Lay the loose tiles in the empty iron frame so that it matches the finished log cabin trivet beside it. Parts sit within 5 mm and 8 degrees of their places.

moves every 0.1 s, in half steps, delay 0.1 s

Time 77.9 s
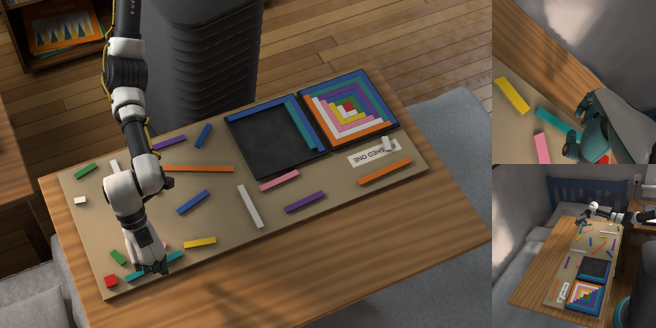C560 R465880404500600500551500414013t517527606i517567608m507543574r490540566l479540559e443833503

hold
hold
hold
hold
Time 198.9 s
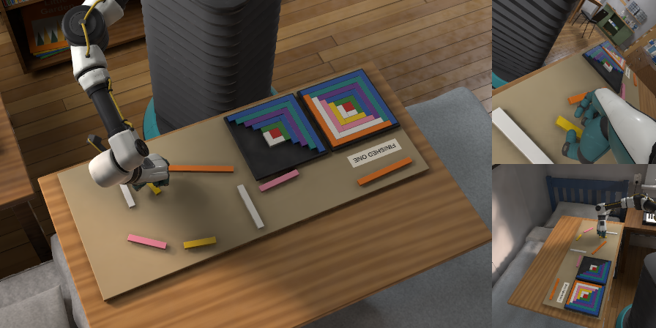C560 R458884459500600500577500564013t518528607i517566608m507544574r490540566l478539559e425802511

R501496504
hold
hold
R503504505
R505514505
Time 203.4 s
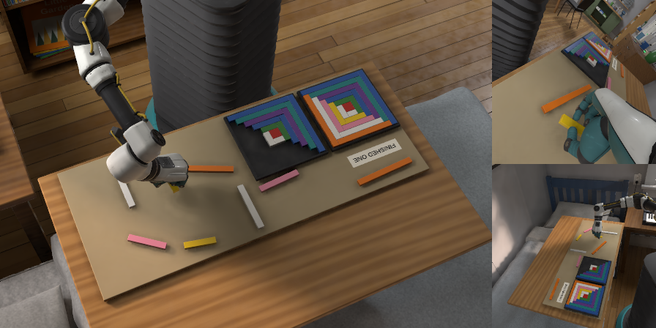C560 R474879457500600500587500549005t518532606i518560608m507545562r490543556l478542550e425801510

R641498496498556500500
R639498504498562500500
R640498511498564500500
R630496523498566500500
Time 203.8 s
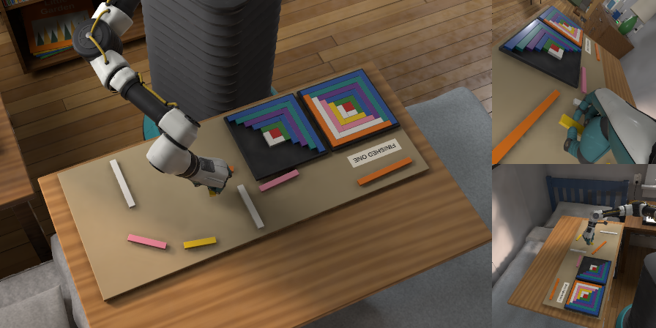C560 R500879456499600501599501515005t518532606i518560608m507545562r490543556l478542550e430816513

R622496531499566498500
R609496542498568500500
R597498549498566500500
R584498558498566501500
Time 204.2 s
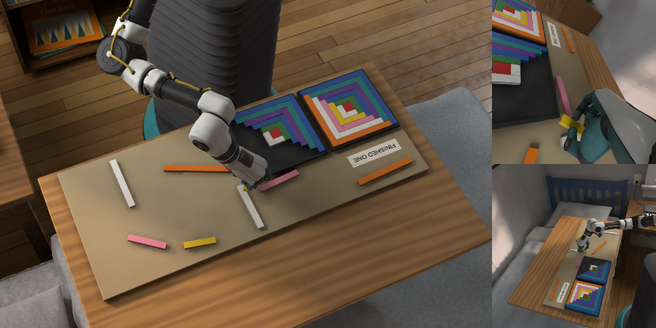C560 R523879461500600501596501472005t518533606i518560608m507545562r490543556l478542550e442837521

R572498568498568501500
R558498579498568501500
R546500588498566501500
R532502586500560502500
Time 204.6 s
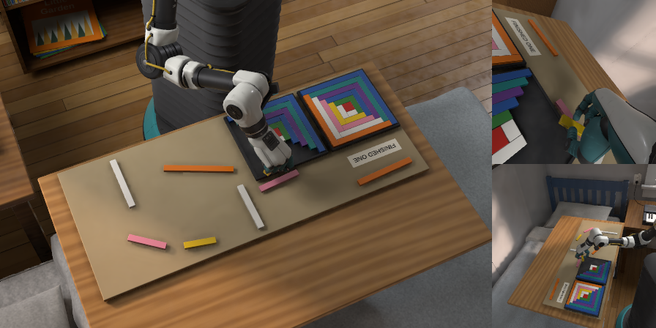C560 R538879473500600500575500433005t518533606i518560608m507545562r490543556l478542550e463856539

R519506581500552502500
R509508562500538502500
R503510544500524502500
R501506521
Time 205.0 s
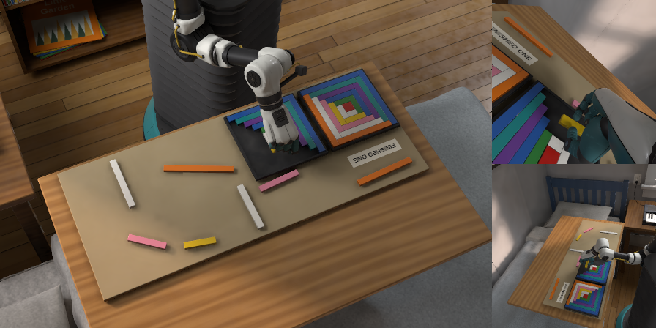C560 R543880487501600500547499412005t518533606i518560608m507545562r490543556l478542550e481864562

R499502510501504502500
hold
hold
hold
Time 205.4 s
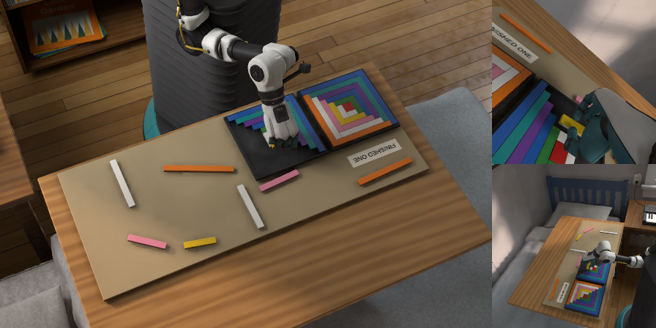C560 R543881490500600500543500410005t518533606i518560608m507545562r490543556l478542550e484864566

hold
hold
R500498500
hold
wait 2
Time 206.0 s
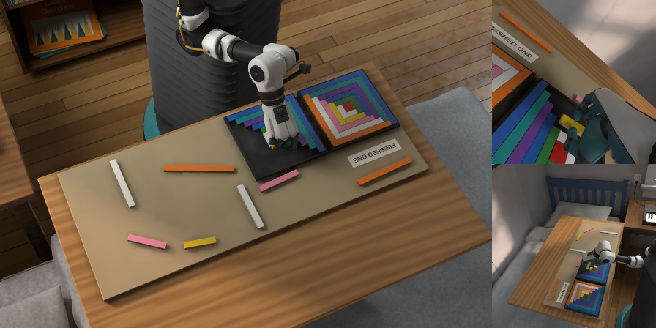C560 R543881490500600500543500410005t518533606i518560608m507545562r490543556l478542550e484864566

R501506502
R503514505500498500500
R503518505
R501514502
R501510502
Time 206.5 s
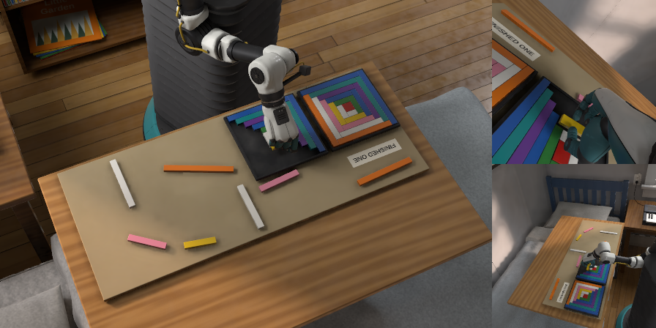C560 R543883490500600500544500410005t518533606i518560608m507545562r490543556l478542550e483864567

R501506504
R500500506
R500498506t500503499i501495498
Rt500501499i500498499
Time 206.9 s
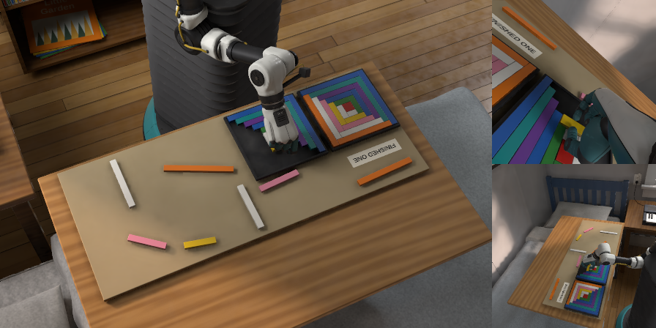C560 R543885490500600500544501410005t518533606i518560608m507545562r490543556l478542550e483865568

R501498504t500499500i500501500
Rt500496501i500504500
Rt500494501i499506500
Rt500496500i499506500m500499505r500498504l500499503
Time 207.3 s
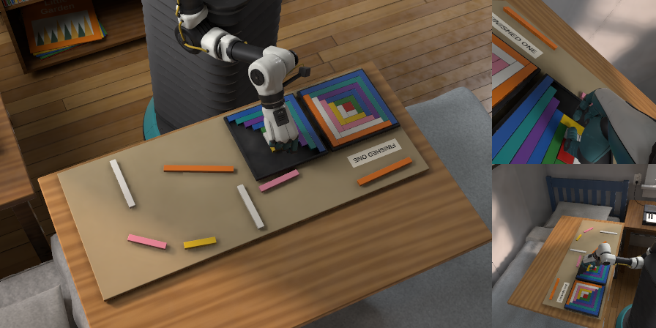C560 R543885491500600500544500410007t518531607i518561608m507545562r490543556l478542550e483865568

Rm500498507
Ri500501500m500499508r500498507l501498506
Rm500500506r500500504l501499503
Rm499500504r500500502
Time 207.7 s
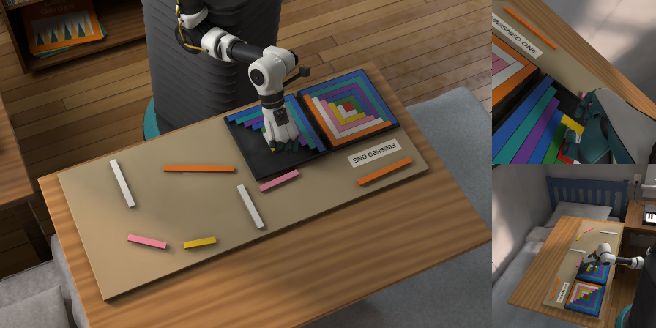C560 R543885491500600500544500410013t518527607i517567608m507543569r490541560l478540554e483865568

Rm499500503r500500502l500500502
hold
Rm500500501r500500502
Rr500500502l500500502
R500492500
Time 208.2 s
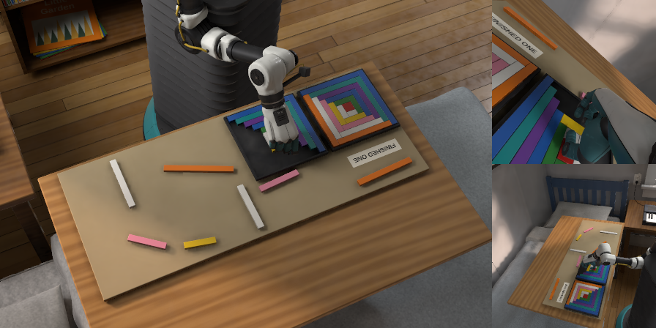C560 R543885491500600500544500410013t518527607i517566608m506543574r490541565l478539558e483865568

R499484498l501500501
R489474485498502500500
R474468465498504500500
R454468437500506500500
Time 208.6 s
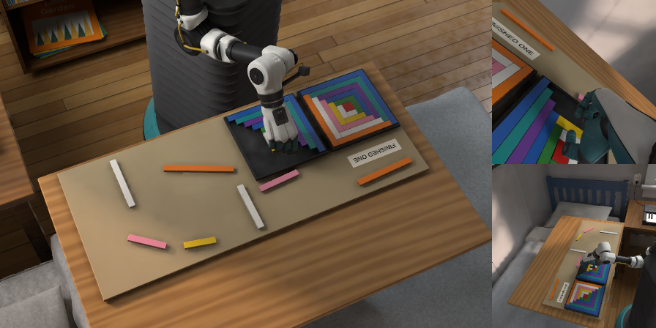C560 R542883489500600500543500410013t518527607i517566608m506543574r490541566l479539559e483864567

R438476412500508500500
R425486396500510500500
R420492391500510500500
R421494389500510500500
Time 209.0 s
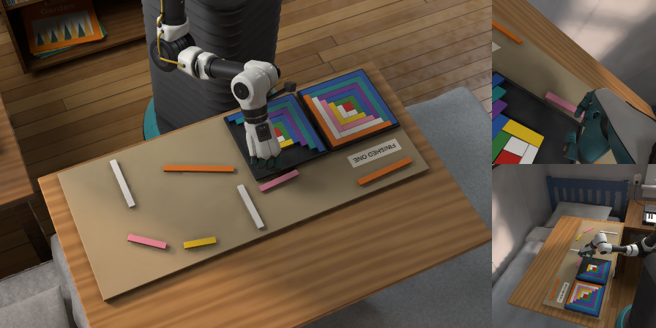C560 R530879472500600500538500408013t518527607i517566608m506543574r490541566l479539559e468861548

R422494392500510500500
R422496392500510500500
R420496391498510500500
R420500391498510500500
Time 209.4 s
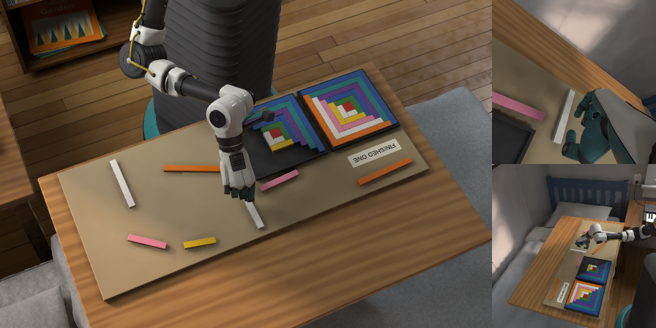C560 R514879450500600501532501405013t518527607i517566608m506543574r490541566l479539559e451848530

R422508392498510500500
R425516396498510500500
R433518405498510501500
R447516425498508501500
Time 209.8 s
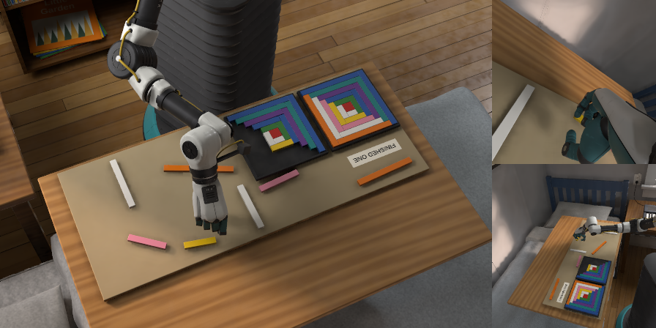C560 R499881429500600501526501403013t518527607i517566608m506543574r490541566l479539559e446838520

R464512448
R478508472498502500500
hold
R498498501
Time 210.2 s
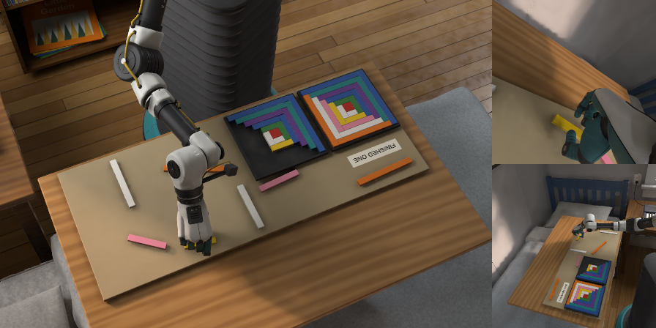C560 R492884419500600500523500403013t518527607i517566608m506543574r490541566l479539559e450836516

hold
hold
R501506502500500502500
R503516503
R503520503
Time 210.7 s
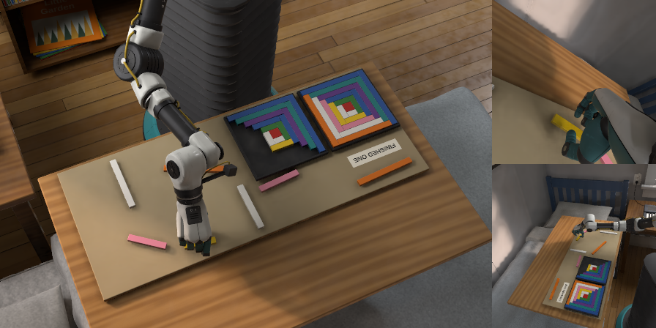C560 R492884419500600500523500403013t518527607i517566608m506543574r490541566l479539559e451836516

R501512502
R499506504
R499500504
hold
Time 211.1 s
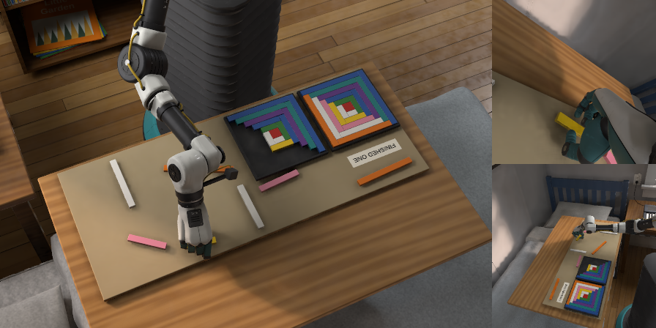C560 R492888419499600500523500403013t518527607i517566608m506543574r490541566l479539559e453837517

hold
Rt500505499i501495500
hold
Rt500504500i501495500
Rt500502500i500495500
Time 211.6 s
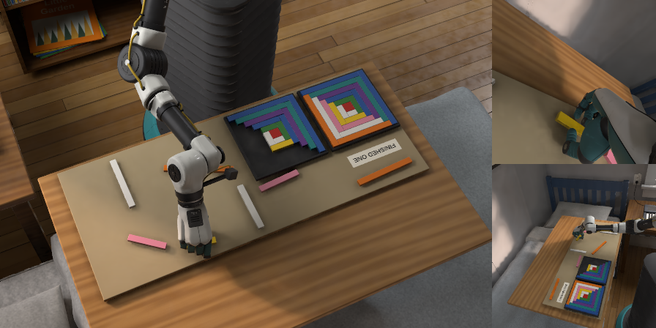C560 R492888419499600500523500403008t518530606i518563608m506543574r490541566l479539559e453837517

Ri500495500
Ri500495500
Rt500500499i500498499
Rt500503498i500497497m500500498r500500498l500500498
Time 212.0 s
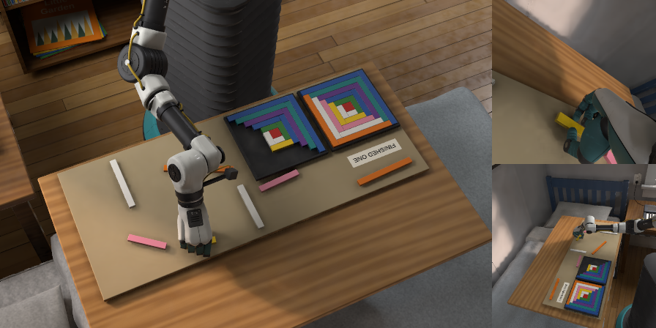C560 R492888419500600500523500403005t518531607i518558609m506543574r490541566l479539559e453837517

Rt500505497i501495496m500500497r500500497
Rm500500497r500500497l501500497
Rt500506498i501493497m500500497r500500497
Rm500500497r500500497l501500498
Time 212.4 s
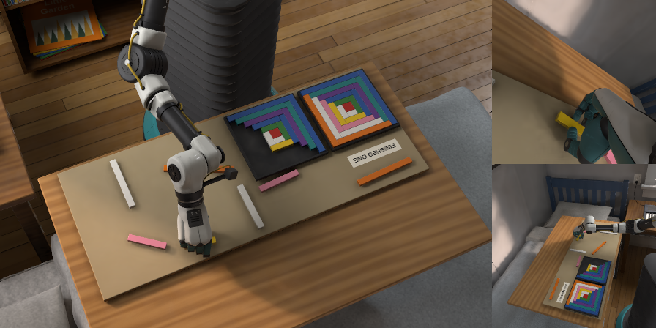C560 R492888419499600500523500403004t518532606i518560608m506543571r490541563l479539557e453837517

Rt500506497m500500497r500500497l500500498
hold
Rm500500497r500501497l500500498
hold
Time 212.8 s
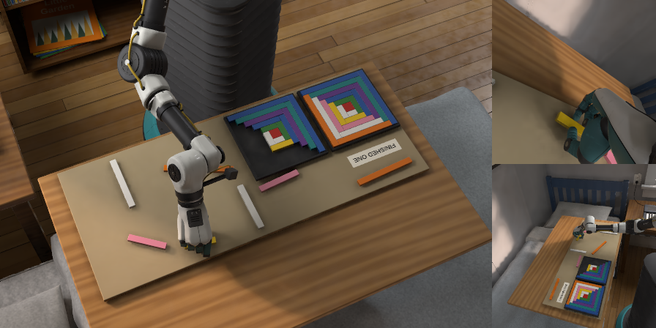C560 R492888419499600500523500403004t518532607i518559608m506543568r490541560l479539554e453837517

R501488502m500500497r500501497l500501498
R503476505
R505462512500494500500
R509454523500486500500m500501499r499501499l500501499
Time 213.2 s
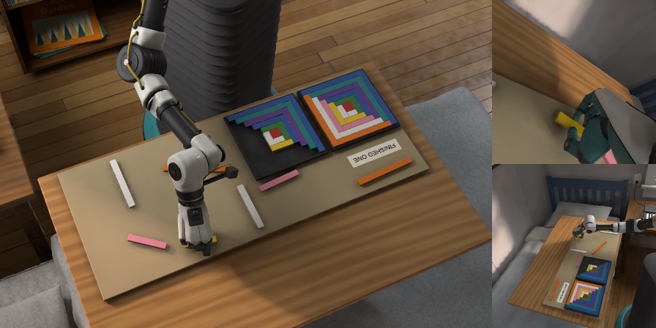C560 R493886420500600500523500403004t518532607i518559608m506543564r490542557l479540552e452837517

R518456542500472500500
R526466562500460500500
R537480582500446500500
R544490594500436500500
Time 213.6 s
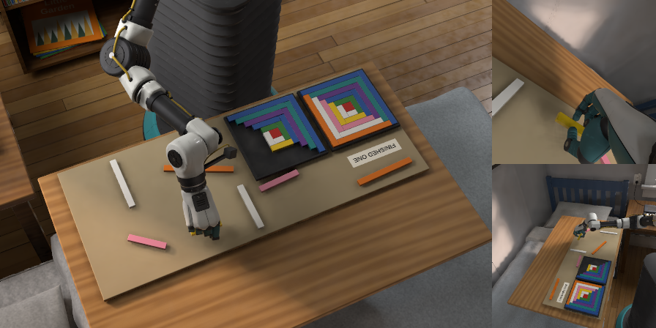C560 R496879428499600499542500409004t518532607i518559608m506544563r490542556l478541551e443833517

R549496599500432500500
R549496601502432499500
R549496601502432499500
R547496599502432499500
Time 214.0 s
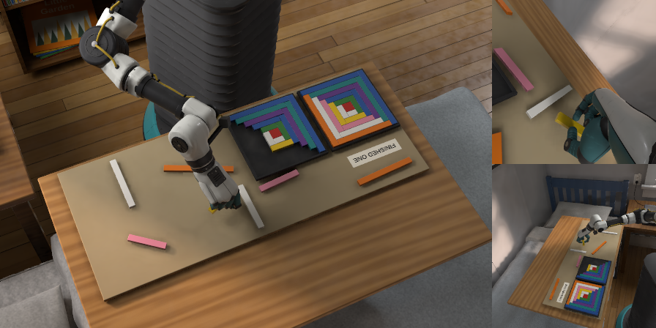C560 R506879446499600499576500436004t518532607i518559608m506544563r490542556l478541551e431826519

R549498599500430498500
R549496599500432498500
R549496599502432499500
R549496599502432500500
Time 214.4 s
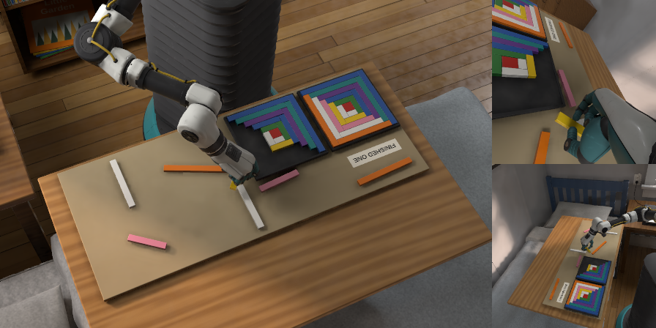C560 R515879465500600499597500475004t518532607i518559608m506544563r490542556l478541551e428823519

R551496602502430500500
R550498597500432500500
R546500588500440498500
R539504576502448499500
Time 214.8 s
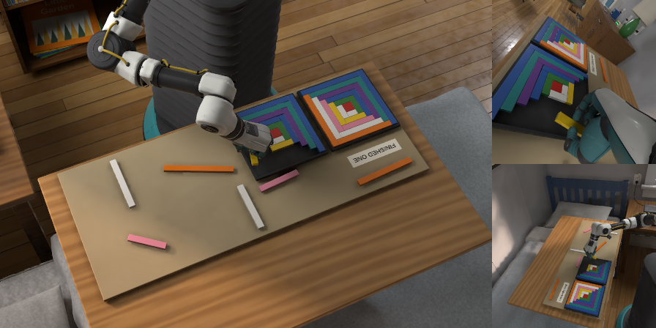C560 R524879484500600499598501520004t518532607i518559608m506544563r490542556l478541551e434832521

R528504554502462500500
R518504535502474500500
R510502519500488500500
hold
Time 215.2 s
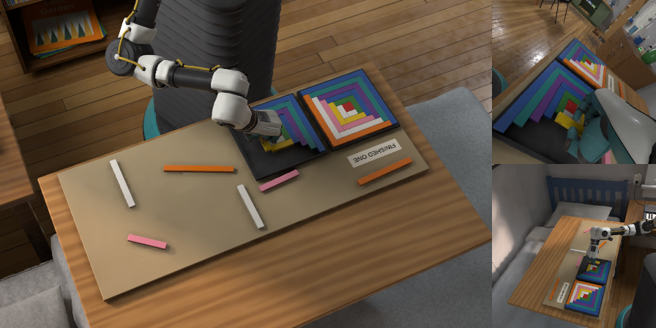C560 R529880493500600500590500543004t518532607i518559608m506544563r490542556l478541551e444842526

hold
hold
R500506500504502501500
R500516500505502503500
R502520500
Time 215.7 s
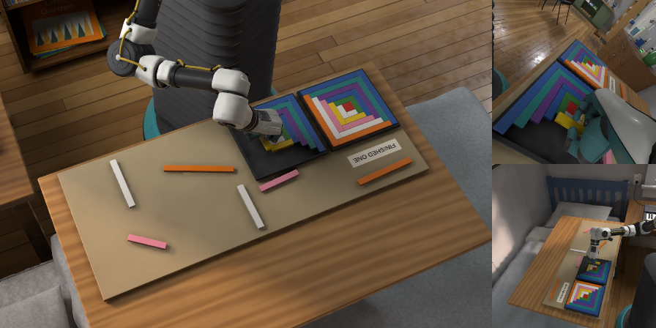C560 R529881494500600500590500543004t518532607i518559608m506544563r490542556l478541551e445843526

R501516502
R501512502
R501508504
R503502505i502492496m500501499r500501500
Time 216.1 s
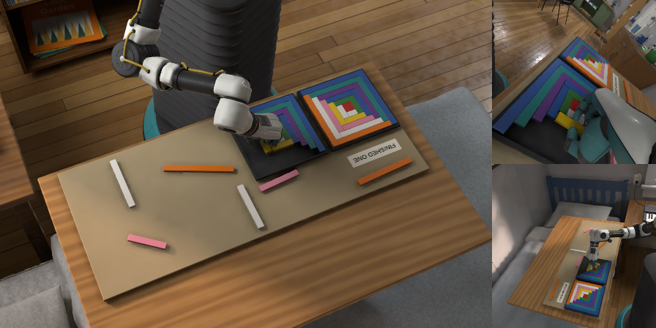C560 R529885494499600502591500542004t518532607i518559608m506544563r490542556l478541551e447845528

R505498505t500504498i501494497
Rt500501499i500498499m500499500r500500499
Rt500499500i499501500m500499501r500499500
R501498502t500496501i500504500
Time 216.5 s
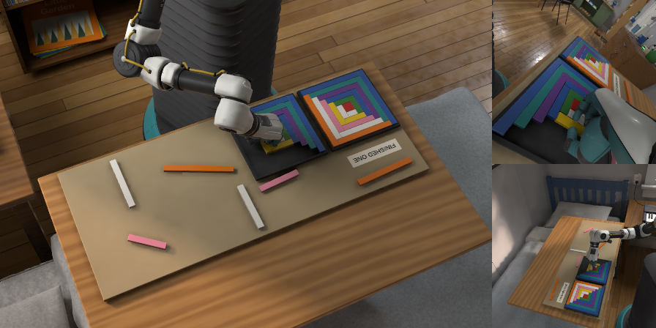C560 R530885494499600502591500542005t518532607i518559608m506545563r490543556l478541551e448846529

Rt500494501i499506500
Rt500496500i499508500m500499505r500499504l500500503
Rt500499499m500499507l500499503
Ri500504500m500499507r500499507l501498506
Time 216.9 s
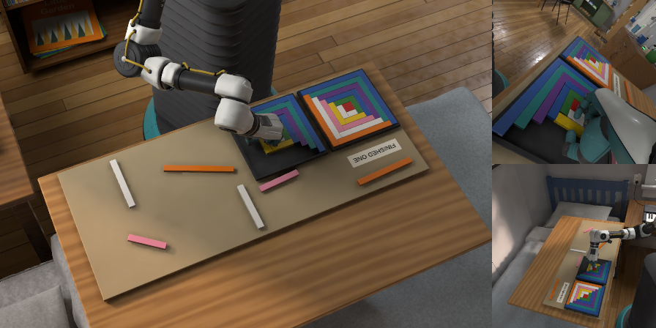C560 R530885494499600502591500542012t518527608i517565608m506544565r490542557l478541552e448846529

Rm500500505
Rm500501503r500500504l500500503
Rm500501502r500500502l500500502
Rr500500502
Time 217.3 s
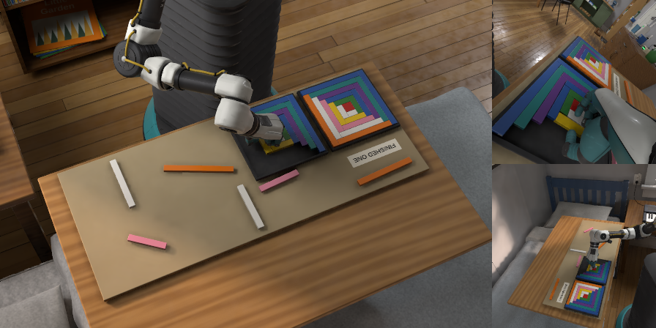C560 R530885494499600502591500542013t518527607i517568608m506543573r490541564l479539558e448846529

Ri499500500m500500501
Ri499499500
R500492500500502500500
R500484498i500499500
R497474487500510500500i500499500
R492468467500520500500i500499500
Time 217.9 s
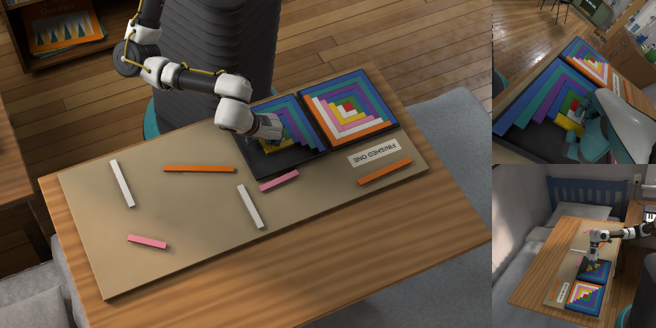C560 R529884494499600502591500542013t518527607i517568608m506543574r490541566l478539559e447846528

R484470440500536500500
R477476418500550500500
R470484406498558500500
R465490402498562500500
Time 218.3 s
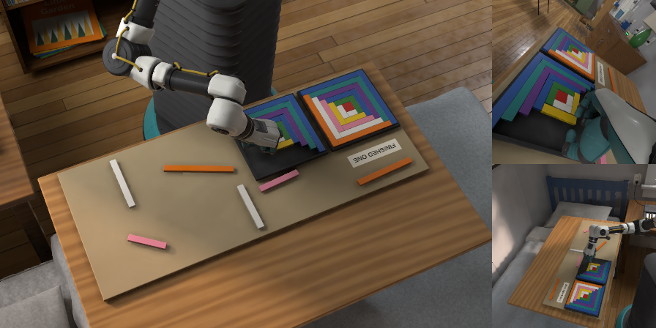C560 R527879484499600503598500522013t518528607i517567608m506543574r490541566l478539559e441838523

R459496407498562500500
R457498411498564500500
R452498414498564501500
R447496416498564501500
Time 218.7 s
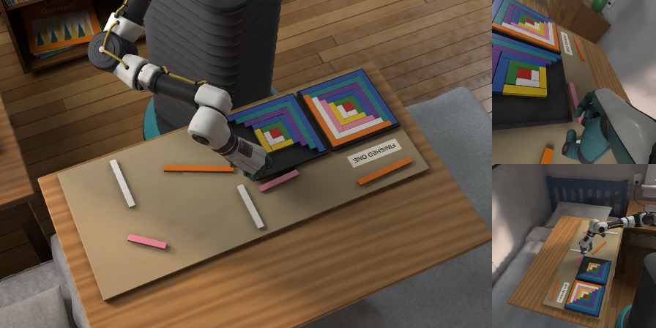C560 R519879465501600503598500481013t518528607i517567608m506543574r490541566l478539559e434830519

R442498419498562501500
R439498423498562501500
R436498428498562501500
R431498431498562501500
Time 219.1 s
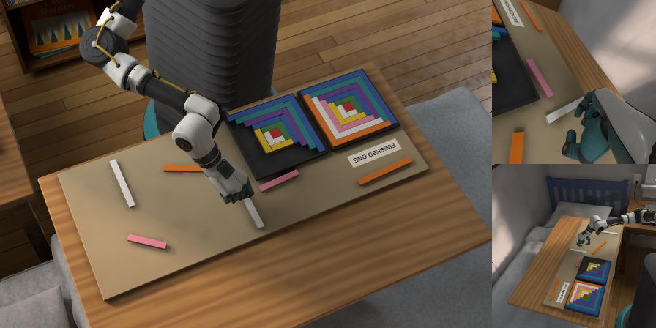C560 R508879449501600502582500443013t518528607i517567608m506543574r490541566l478539559e430825518

R425496436498562501500
R421496439498562501500
R416496440500564502500
R413498445500564502500
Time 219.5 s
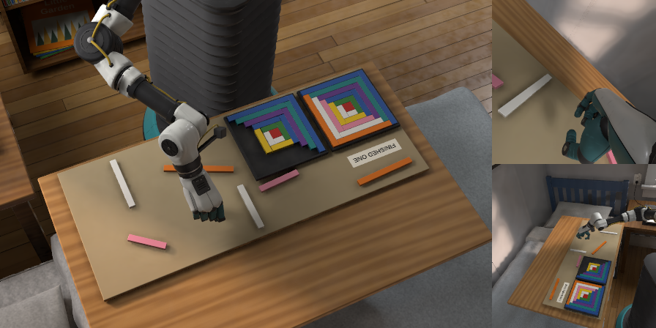C560 R494879436501600501552500414013t518528607i517567608m506543574r490541566l478539559e428821517

R410502448500564502500
R403512451498564501500
R406518456498560501500
R412520465500554502500
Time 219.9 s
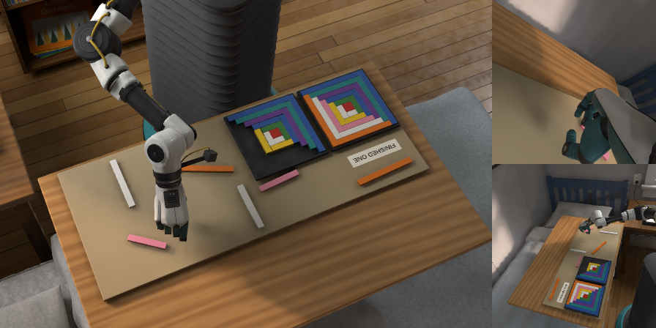C560 R477880425501600500512500401013t518528607i517567608m506543574r490541566l478539559e428820517

R428516474500544502500
R447512482500532500500
R469506492500518500500
R486500499
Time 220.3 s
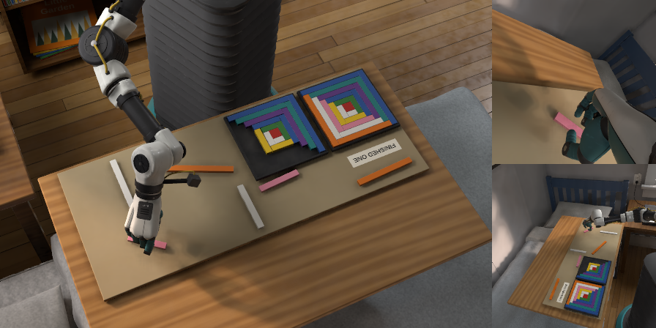C560 R462884419500600500482500402013t518528607i517567608m506543574r490541566l478539559e431824517

R496498501500502502500
hold
R501496502
hold
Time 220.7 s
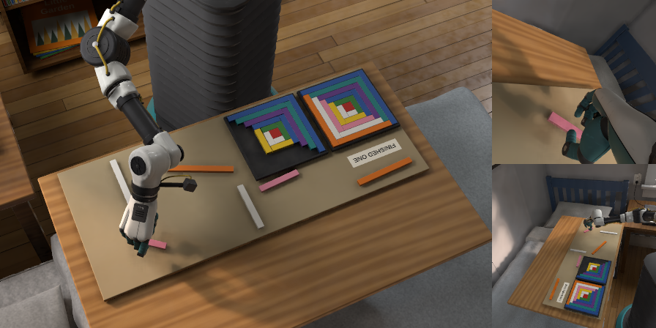C560 R460884418500600500478500402013t518528607i517567608m506543574r490541566l478539559e432825517

hold
hold
R501494504
hold
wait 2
